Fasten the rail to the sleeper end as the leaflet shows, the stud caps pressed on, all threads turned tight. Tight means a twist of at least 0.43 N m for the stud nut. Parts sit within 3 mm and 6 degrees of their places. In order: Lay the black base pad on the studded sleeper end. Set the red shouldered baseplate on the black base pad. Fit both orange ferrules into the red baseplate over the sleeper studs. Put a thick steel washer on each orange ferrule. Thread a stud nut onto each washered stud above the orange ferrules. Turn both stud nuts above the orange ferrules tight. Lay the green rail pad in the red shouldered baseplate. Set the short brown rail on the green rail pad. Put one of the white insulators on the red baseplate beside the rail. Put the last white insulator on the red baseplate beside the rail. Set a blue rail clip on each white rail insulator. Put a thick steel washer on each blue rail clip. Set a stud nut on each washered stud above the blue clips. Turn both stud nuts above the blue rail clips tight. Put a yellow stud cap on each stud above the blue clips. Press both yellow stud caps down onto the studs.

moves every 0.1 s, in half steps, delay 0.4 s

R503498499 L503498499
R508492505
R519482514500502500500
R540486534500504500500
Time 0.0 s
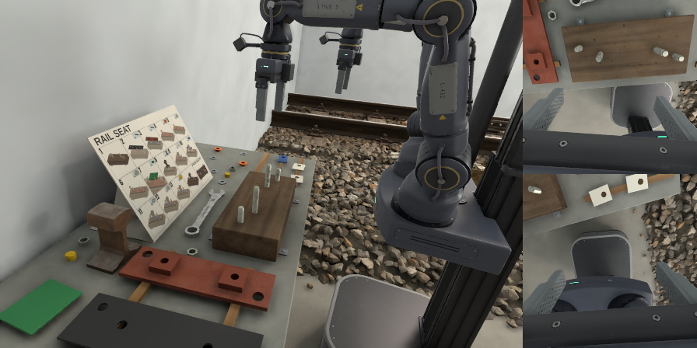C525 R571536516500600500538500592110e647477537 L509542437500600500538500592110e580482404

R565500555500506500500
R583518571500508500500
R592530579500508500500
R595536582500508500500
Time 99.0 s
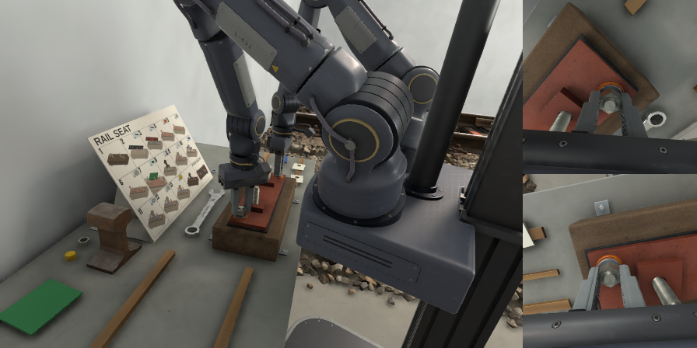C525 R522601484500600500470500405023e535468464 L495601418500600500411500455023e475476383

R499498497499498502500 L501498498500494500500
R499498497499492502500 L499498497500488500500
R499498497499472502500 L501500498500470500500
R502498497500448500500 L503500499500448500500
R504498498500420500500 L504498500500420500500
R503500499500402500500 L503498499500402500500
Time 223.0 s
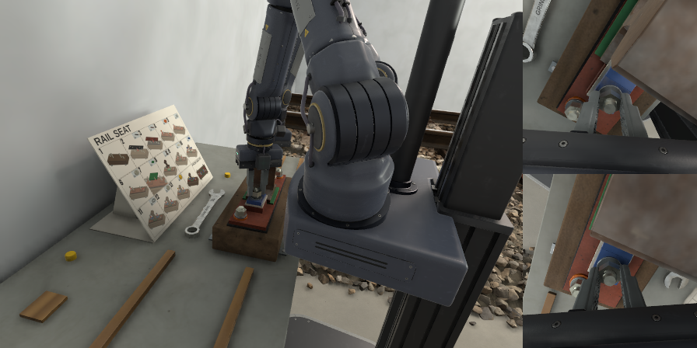C525 R513594471500600500404500472023e535465498 L504594431500600500596500528023e515460411

R500498496499610502500 L500500496500610500500
R500498496499602502510 L500500496500602500510
R500498496499566502509 L499500497500566500509
R499498497499520502500 L499500497500518500500
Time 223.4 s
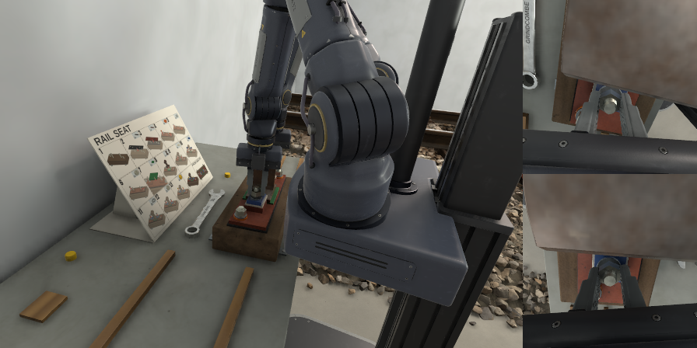C525 R513594471500600500403500525023e533464495 L504594431500600500597500475023e511460409

R499498497500476500500 L501500498500476500500
R499498497500448500500 L501498498500448500500
R501500498500422500500 L501498498502422501500
R501500498500400500500 L501498498502400501500
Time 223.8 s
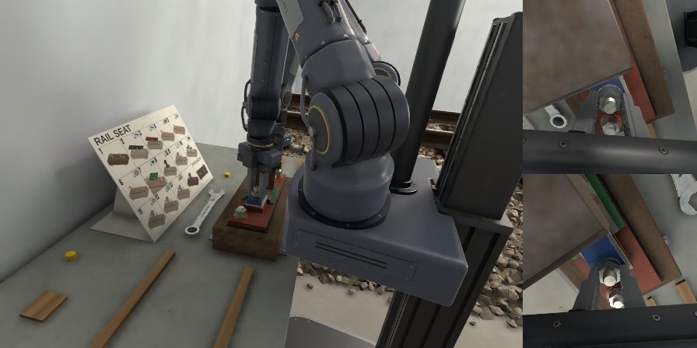C525 R514594471500600500425500566023e532462491 L504594431500600500575500434033e507461407

R501498498500392500500 L501500498500392500500
R501498498500398500468 L501500498500398500468
R501498498502434501500 L501498498500434500500
hold
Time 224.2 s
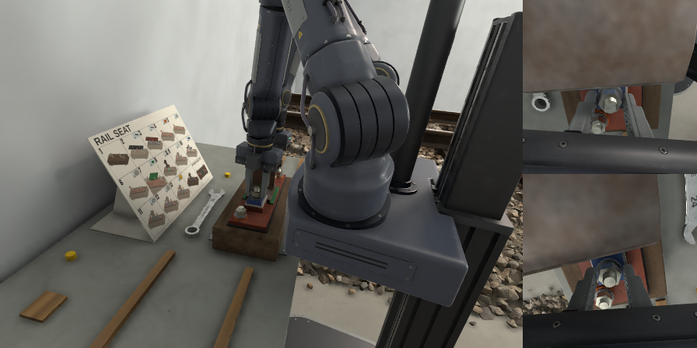C525 R513594471500600500402500519032e533464495 L504594431500600500598500481032e511460409

L501498498500500500500
R500498500500506500500 L501498498500508500500
R500498500500526500500 L501498498500526500500
R500500500500550500500e498498499 L501498498500550500500
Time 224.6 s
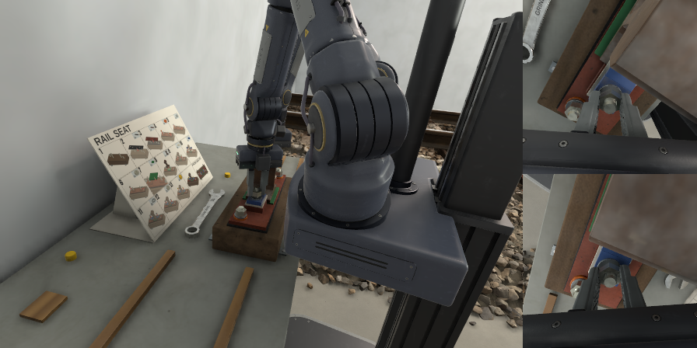C525 R513594471500600500404500471023e535465497 L504594431500600500596500530023e515460411

R500500500500580500500 L501498498500578500500
R500500500499602502500 L501498498500600500500
R500500500500610500500 L501498498500610500500e472502488
R500500500500604500500 L501498498500602500500
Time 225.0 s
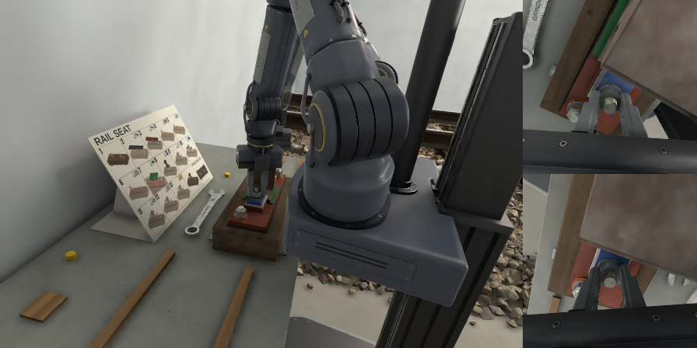C525 R513594471500600500401500488023e534465497 L504594431500600500599500511023e514460410

R502498501500568500500 L501498498500566500500
R503498499500528500500
L501498498500504500500
hold
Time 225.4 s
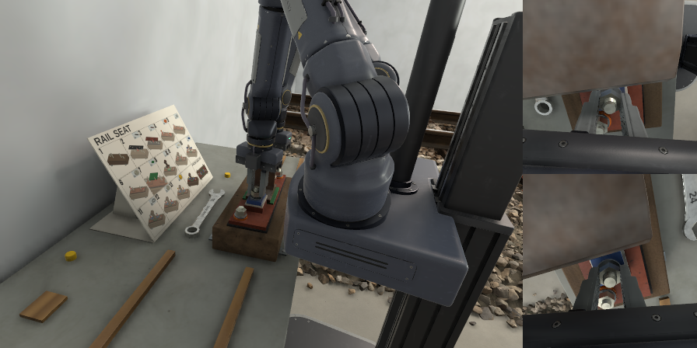C525 R513594471500600500418500558023e533463493 L504594431500600500581500441023e508461408

hold
R503498499502498501510 L501498498500496500510
R503498499502494501509 L501498498500492500509
R503498499500474500500 L501498498500472500500
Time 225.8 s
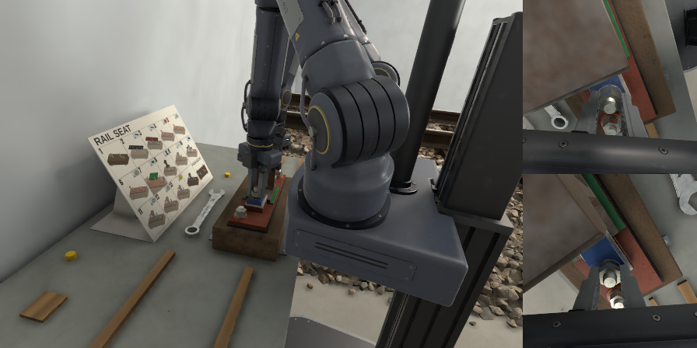C525 R513594471500600500426500567023e532463492 L504594431500600500573500432023e507461408

R503498499500450500500 L501498498500450500500
R503498499502422501500 L501500498500424500500
R501500498502400501500 L501500498500402500500
R499500497502392501500 L501500498500392500500
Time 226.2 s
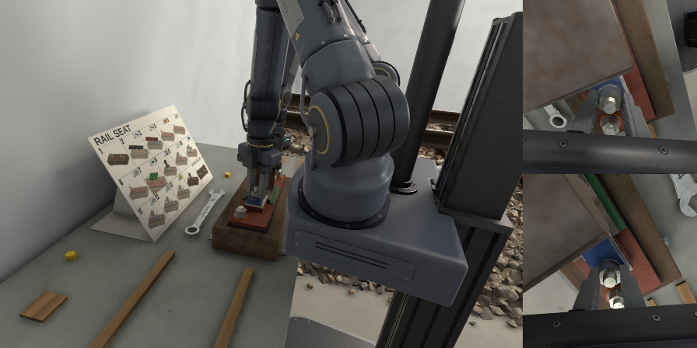C525 R513594471500600500421500561023e533463492 L504594431500600500579500439032e508461408

R499500497500398500468 L501498498500398500468
R501498498500436500500 L501498498500438500500
hold
hold
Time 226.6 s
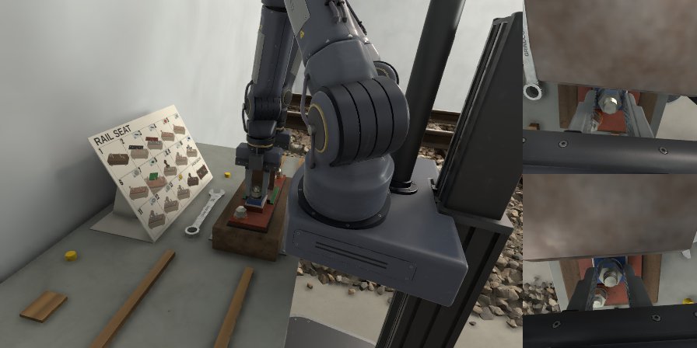C525 R513594471499600500400499500032e534464496 L504594431500600500600500500032e513461410

R501498498500506500500 L501498498500506500500
R501498498500526500500e500500500 L501498498500526500500
R501498498500552500500 L501498498502552501500
R501498498500580500500 L501498498502580501500
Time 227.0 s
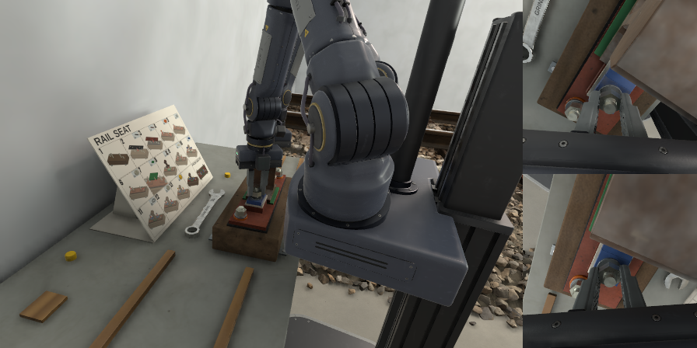C525 R513594471500600500404499472023e535465498 L504594431500600500596500528023e515461411

R501498498500600500500 L501498498500598500500
R501498498500606500500 L501498498500606500500
R501498498500602500510e491492480 L501498498500602500510
R501498498500564500509 L501498498500562500509
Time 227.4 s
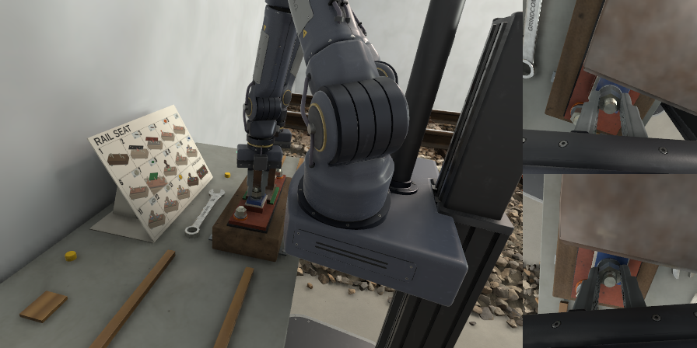C525 R513594471500600500400500507023e534465496 L504594431500600500600500493023e512461410

R501498498500518500500 L499498497500516500500
R501498498500478500500 L499498497500476500500
R501498498500448500500 L501498498500448500500
R501500498502420501500 L503500499500422500500
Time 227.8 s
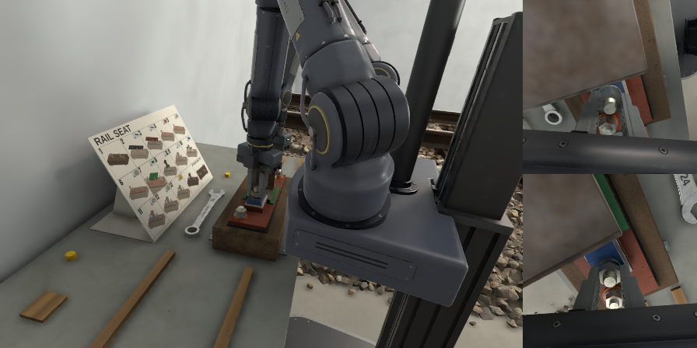C525 R513594471500600500425500566023e532463492 L504594431500600500575500434023e507461408

R501500498502400501500 L503500499500400500500
R502498497500392500500 L501500498500390500500e537500516
R501498498500396500468 L501498498500396500468
R501498498502436501500 L501498498500438500500
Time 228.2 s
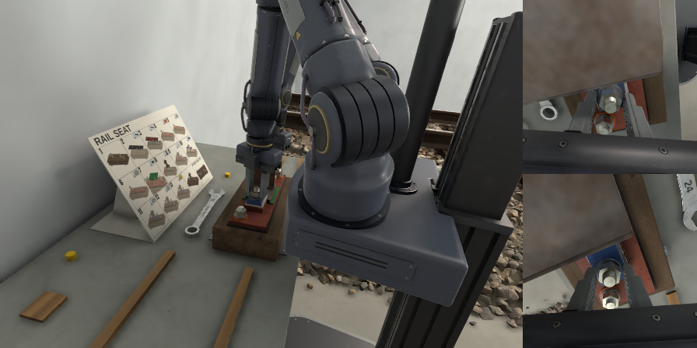C525 R513594471499600500407499538032e533464495 L504594431500600500592500462032e509461409

hold
hold
R501500498500506500500 L502498497500506500500
R501500498500526500500 L502498497500526500500
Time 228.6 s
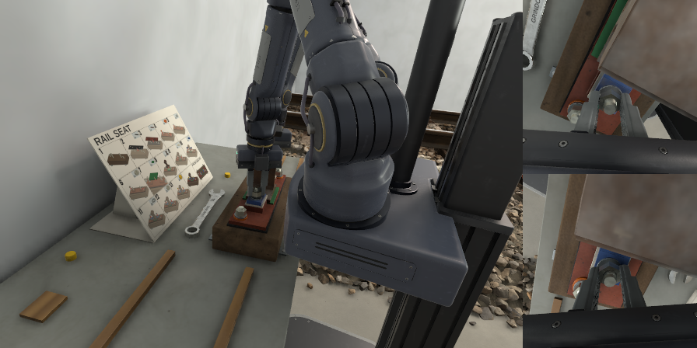C525 R513594471499600500404499472024e535466498 L504594431500600500596500528023e516461411

R501500498500550500500 L502498497500550500500
R501500498500578500500 L502498497500578500500
R501500498500600500500 L502498497500600500500
R501500498498608499500 L502498497500608500500
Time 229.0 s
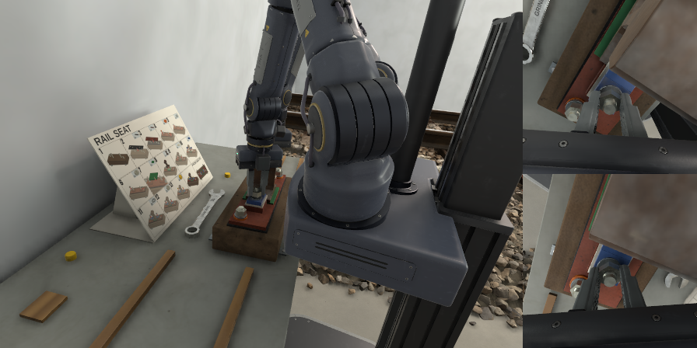C525 R513594471499600500402499478023e535465498 L504594431500600500598500522023e515461411

R501500498499604502510e491494485 L499498497500604500510
R501500498500564500509 L499498497500564500509
R501500498500520500500 L499498497500518500500
R501500498500478500500 L499498497500476500500
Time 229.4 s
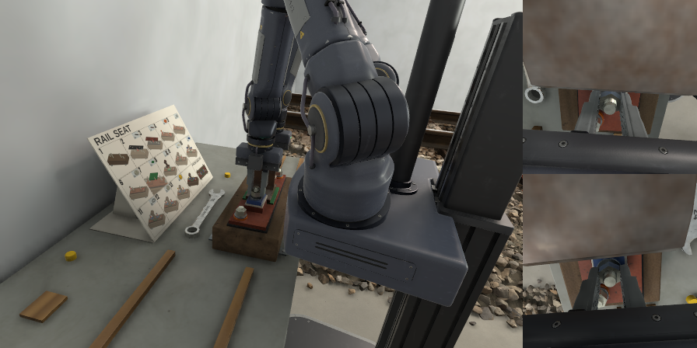C525 R513594471500600500410500543023e533463494 L504594431500600500590500456023e509461409

R502498497500448500500 L499498497500448500500
R501498498500420500500 L501500498500420500500
R501498498500400500500 L503500499500400500500
R501500498502390501500 L501500498500390500500
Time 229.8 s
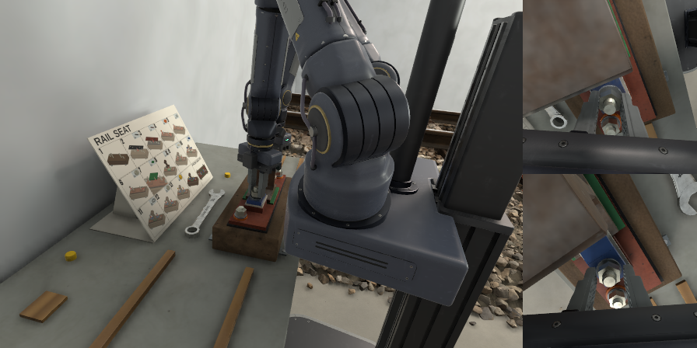C525 R513595471500600500421500561032e533463493 L504594431500600500579500438032e507461408

R501500498502398501468 L501498498500398500468
R501498498500436500500 L501498498500436500500
hold
hold
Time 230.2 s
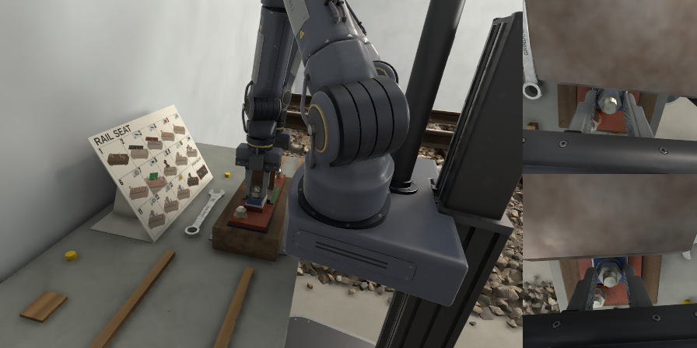C525 R513594471500600500400500499032e534465497 L504595431500600500600500501032e513461410

R499500497500506500500 L501498498502506501500
R502500497500526500500 L501498498502526501500
R502500497500550500500 L501498498500550500500
R502500497500578500500 L501498498500578500500
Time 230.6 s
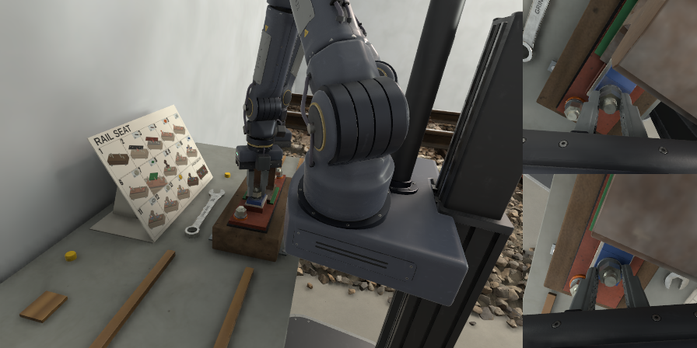C525 R513594471500600500404499471024e535466499 L504594431500600500596500529023e515461411

R502500497500598500500 L501498498500600500500
R502500497500610500500 L501498498500610500500e472502488
R499500497500604500510 L501498498500602500510
R499500497500566500509 L501498498502564501509
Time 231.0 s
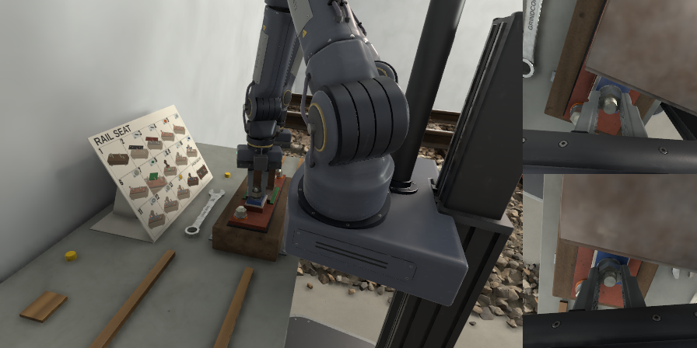C525 R513594471499600500400499505023e534465497 L504595431500600500600500495023e512461410

R499500497500516500500 L501498498502516501500
R499500497500476500500 L501498498500478500500
R499500497500448500500 L501498498500448500500
R499500497500420500500 L501500498500420500500
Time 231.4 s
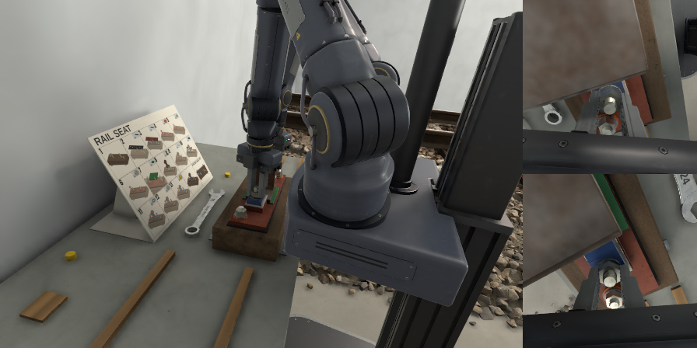C525 R513594471500600500425500566023e532463492 L504595431500600500575500434023e507461408

R499500497500400500500 L501500498500400500500
R501500498500392500500 L501498498500392500500
R501498498502398501468 L501498498500398500468
R503498499502434501500 L502500497500436500500
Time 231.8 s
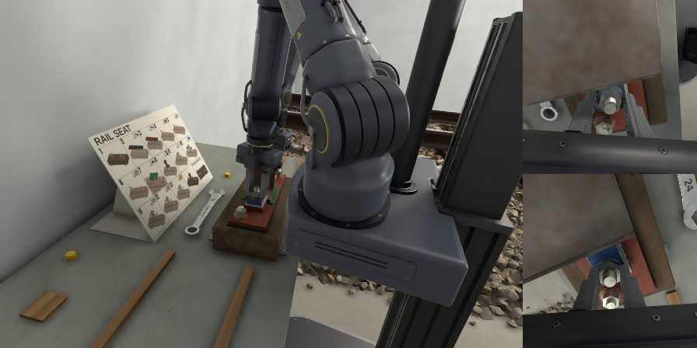C525 R513594471500600500407500538032e533464495 L504595431500600500593500463032e510461409

hold
hold
R501498498500506500500 L502500497500506500500
R501498498500526500500 L501500498500526500500
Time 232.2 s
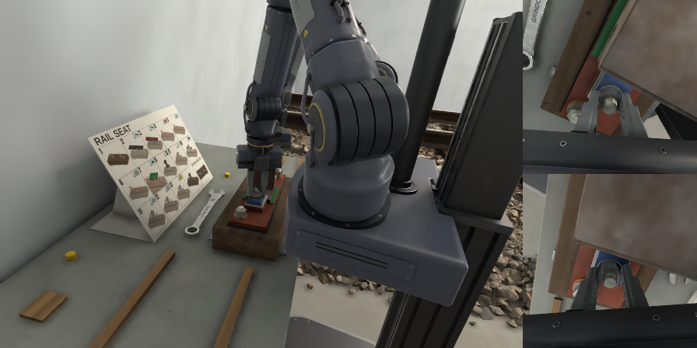C525 R513595471500600500404500472027e534466498 L504594431500600500596500528023e515461411

R501498498500550500500 L501500498500550500500
R501498498500578500500e497496493 L501500498500578500500
R501498498500600500500 L501500498500600500500
R501498498500608500500 L501500498500608500500
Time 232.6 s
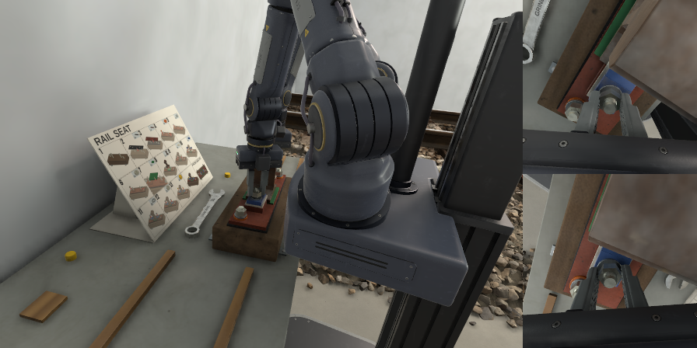C525 R513595471500600500402500479027e534465498 L504594431500600500598500521023e515461411

R501498498499604502500 L501500498500604500500
R501498498499566502500 L501500498500564500500
L501500498500524500500
R501498498500504500500
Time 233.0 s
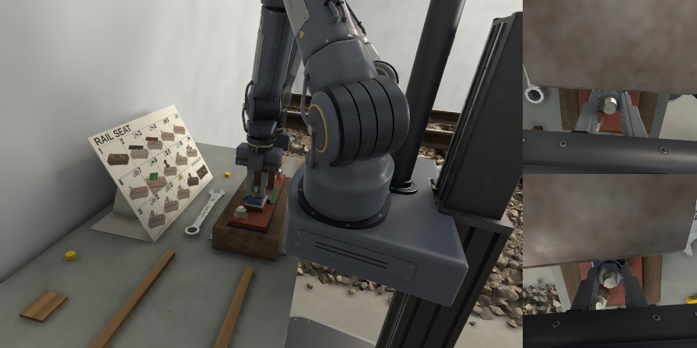C525 R513595471500600500410500543027e533464495 L504594431500600500590500456023e509461409

hold
hold
hold
hold
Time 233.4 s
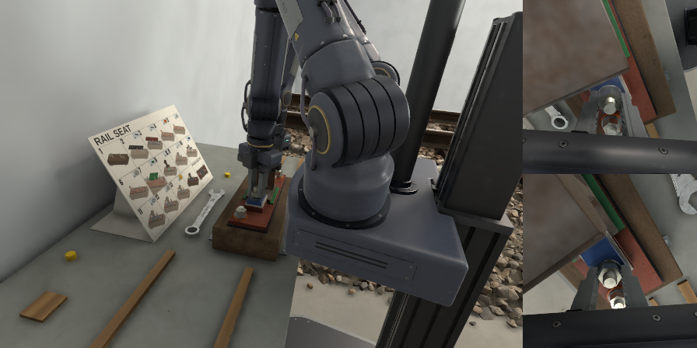C525 R513595471499600500426500568027e532463493 L504594431500600500573500432023e506461408

R501498498500498500510 L501500498500498500510
R501498498500492500506 L501500498500492500509
R501498498500472500500 L501500498500472500500
R503498499501452498500 L501500498500450500500
R503498499500442500500 L501500498500422500500
R501498498500442500468 L501498498500400500500e532498513
R501498498500464500500 L499498497500390500500
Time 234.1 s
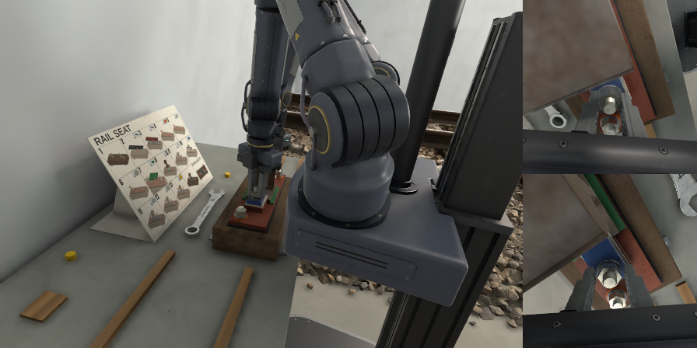C525 R513595471499600500421500561033e532463493 L504594431500600500579500439026e507461408

L501498498500400500468
L501500498500436500500
R499500497500506500500
R499500497500526500500 L501500498500500500500
